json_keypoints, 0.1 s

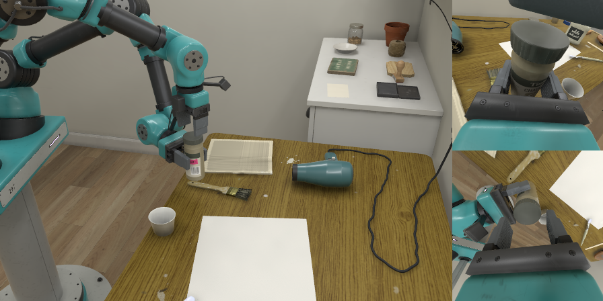R 681 -111 234, -1 0 -100, 71 -71 0, 63. L 681 -111 133, 76 -64 -12, -64 -77 0, 52. Camera 879 -1128 758, -9 86 -51, 100 9 -3
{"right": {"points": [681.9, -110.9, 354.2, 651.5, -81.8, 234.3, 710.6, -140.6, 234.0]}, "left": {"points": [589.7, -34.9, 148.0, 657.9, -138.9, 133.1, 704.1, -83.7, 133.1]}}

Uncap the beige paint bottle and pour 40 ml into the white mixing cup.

{"right": {"points": [682.5, -110.2, 335.2, 652.0, -81.0, 215.3, 711.1, -139.8, 215.0]}, "left": {"points": [589.6, -35.0, 148.3, 660.3, -136.0, 133.4, 701.5, -86.8, 133.4]}}
